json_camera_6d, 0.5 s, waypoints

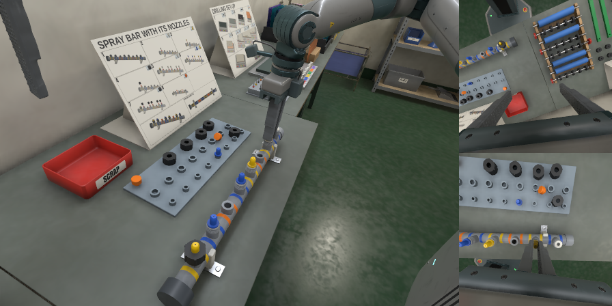R 106 -50 684, -10 78 62, 53 -48 70, 12. L -271 -50 264, -10 78 61, -63 43 -65, 128. Base. Camera 470, 10 -78 -61
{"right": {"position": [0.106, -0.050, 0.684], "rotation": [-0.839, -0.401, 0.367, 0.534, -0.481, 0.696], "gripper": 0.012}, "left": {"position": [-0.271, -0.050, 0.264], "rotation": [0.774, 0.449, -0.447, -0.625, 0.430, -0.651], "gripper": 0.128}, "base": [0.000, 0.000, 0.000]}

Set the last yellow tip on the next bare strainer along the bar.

{"right": {"position": [0.105, -0.052, 0.682], "rotation": [-0.839, -0.403, 0.367, 0.535, -0.479, 0.696], "gripper": 0.024}, "left": {"position": [-0.272, -0.050, 0.264], "rotation": [0.774, 0.448, -0.447, -0.625, 0.430, -0.651], "gripper": 0.128}, "base": [0.000, 0.000, 0.000]}
